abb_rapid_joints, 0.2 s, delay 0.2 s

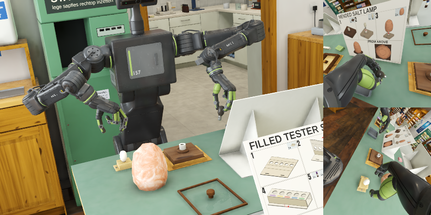R joints 46 60 -32 108 99 -84 -39, 418 -243 159, 0 0 -100, 22 98 0, 50, tips 15 15 124, 23 80 125, 6 80 125, -10 40 66, -22 40 59. L joints 106 62 -113 139 51 -78 125, 412 206 146, 12 -31 -95, -82 -57 8, 17, tips 15 -32 123, 23 -65 125, 5 -63 124, -10 -43 56, -22 -42 51. Torso joints 454. Base. Camera 1752 -447 676, -91 27 -32, 32 94 -10
T_ROB_R: MoveAbsJ [45.7,59.5,-31.7,108.3,98.8,-84.3,-38.9], vmax, fine, tool0;
T_ROB_R: g_MoveTo 49.9;
T_ROB_R: Set_thumb [15.1,15.0,124.5];
T_ROB_R: Set_index [23.3,80.0,125.4];
T_ROB_R: Set_middle [6.2,79.8,125.1];
T_ROB_R: Set_ring [-9.9,40.1,66.0];
T_ROB_R: Set_little [-21.7,39.5,59.4];
T_ROB_L: MoveAbsJ [106.2,62.0,-112.7,138.6,51.5,-78.0,124.7], vmax, fine, tool0;
T_ROB_L: g_MoveTo 17.4;
T_ROB_L: Set_thumb [14.8,-31.9,123.2];
T_ROB_L: Set_index [23.2,-65.2,125.0];
T_ROB_L: Set_middle [5.2,-63.5,124.4];
T_ROB_L: Set_ring [-10.0,-42.7,56.0];
T_ROB_L: Set_little [-21.8,-41.5,50.8];
Set_torso [454.5];
Set_base [0.0,0.0,0.0];

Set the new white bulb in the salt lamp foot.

T_ROB_R: MoveAbsJ [45.4,56.7,-33.7,107.5,96.8,-83.7,-40.0], vmax, fine, tool0;
T_ROB_R: g_MoveTo 52.7;
T_ROB_R: Set_thumb [15.1,12.9,124.4];
T_ROB_R: Set_index [23.3,80.4,125.4];
T_ROB_R: Set_middle [6.2,80.8,125.1];
T_ROB_R: Set_ring [-9.7,40.3,66.2];
T_ROB_R: Set_little [-21.1,39.2,59.6];
T_ROB_L: MoveAbsJ [108.1,95.2,-116.6,136.1,59.2,-48.4,77.0], vmax, fine, tool0;
T_ROB_L: g_MoveTo 2.3;
T_ROB_L: Set_thumb [17.8,-55.8,114.2];
T_ROB_L: Set_index [21.4,-51.6,120.5];
T_ROB_L: Set_middle [5.4,-52.8,120.3];
T_ROB_L: Set_ring [-9.9,-42.3,56.0];
T_ROB_L: Set_little [-21.3,-41.3,51.1];
Set_base [0.0,-0.1,0.0];
